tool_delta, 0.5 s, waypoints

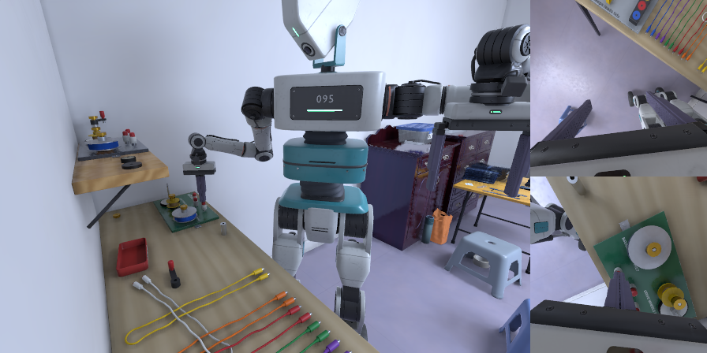R -290 444 1042, -1 100 0, -100 -1 0, 0. L 414 199 490, 0 100 0, -96 0 28, 128. Base. Camera 515, -1 32 95, 100 3 0

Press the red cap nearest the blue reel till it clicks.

R509493480501503497537 L500503498500500500500 B500500500
